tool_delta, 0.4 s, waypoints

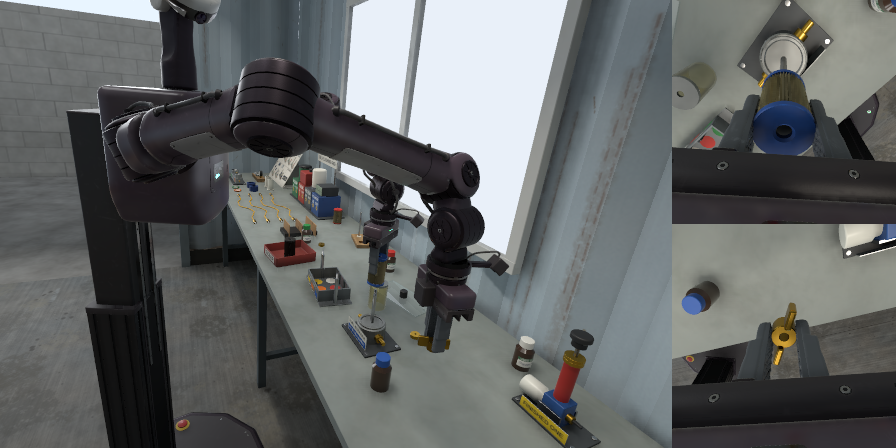R 199 382 532, 0 100 0, 23 0 -97, 20. L 138 403 863, 0 100 0, -54 0 -84, 42. Base. Camera 626, 2 32 95, 100 -7 0

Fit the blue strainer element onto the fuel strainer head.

R500500500500500500482 L501499562500501500490 B500500500
